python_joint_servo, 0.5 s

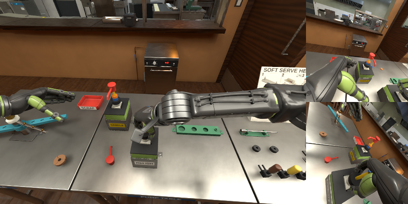R joints 96 16 -95 117 63 -61 57, 367 97 1027, 1 1 -100, 60 80 1, 37, tips 15 19 124, 24 72 125, 6 72 125, -10 41 57, -21 40 52. L joints 89 116 -87 125 117 -37 33, 363 374 1115, 25 -73 -64, -94 -33 0, 96, tips 15 12 123, 21 -106 124, 4 -106 125, -13 -107 122, -28 -104 102. Torso joints 458. Base. Head 11 43. Camera 104 18 1433, 72 13 -68, 18 -98 0
right.servo_j([1.676, 0.286, -1.652, 2.049, 1.097, -1.068, 0.994])
right.gripper.move(0.037)
right.move_thumb(0.015, 0.019, 0.124)
right.move_index(0.024, 0.072, 0.125)
right.move_middle(0.006, 0.072, 0.125)
right.move_ring(-0.010, 0.041, 0.057)
right.move_little(-0.021, 0.040, 0.052)
left.servo_j([1.562, 2.025, -1.517, 2.178, 2.050, -0.642, 0.575])
left.gripper.move(0.096)
left.move_thumb(0.015, 0.012, 0.123)
left.move_index(0.021, -0.106, 0.124)
left.move_middle(0.004, -0.106, 0.125)
left.move_ring(-0.013, -0.107, 0.122)
left.move_little(-0.028, -0.104, 0.102)
torso.move(0.458)
base.move(0.000, 0.000, 0.000)
head.move(0.184, 0.746)

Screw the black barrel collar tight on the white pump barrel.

right.servo_j([1.659, -0.010, -1.620, 1.970, 1.027, -1.757, 1.973])
right.gripper.move(0.023)
right.move_thumb(0.017, 0.037, 0.120)
right.move_index(0.023, 0.063, 0.123)
right.move_middle(0.006, 0.063, 0.123)
right.move_ring(-0.011, 0.042, 0.056)
right.move_little(-0.021, 0.041, 0.051)
